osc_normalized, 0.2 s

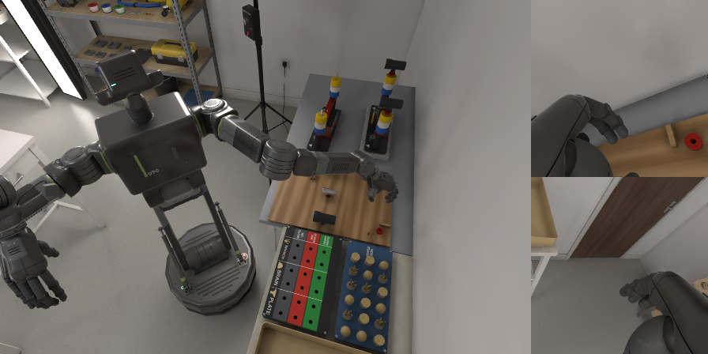R 382 -307 449, 0 0 -100, 100 0 0, 96, tips 15 -12 123, 21 106 124, 4 106 125, -13 107 122, -28 104 102. L 447 657 135, 0 0 -100, -44 -90 0, 41, tips 15 -19 124, 24 -75 125, 6 -75 125, -10 -40 66, -21 -39 60. Base. Camera 848 20 1126, -56 25 -79, 46 89 -5

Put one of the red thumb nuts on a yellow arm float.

[0.000, 0.000, 0.000, 0.000, 0.000, 0.000, -1.00, 0.000, 0.000, 0.000, 0.000, 0.000, 0.000, 0.000, 0.000, 0.000, 0.000, 0.000, 0.000, 0.000, 0.000, 0.000, 0.234, -0.083, -0.086, -0.001, 0.009, -0.110, 0.14, 0.000, 0.000, 0.000, 0.000, 0.000, 0.000, 0.000, 0.000, 0.000, 0.000, 0.000, 0.000, 0.000, 0.000, 0.000, 0.000, 0.000, 0.000]
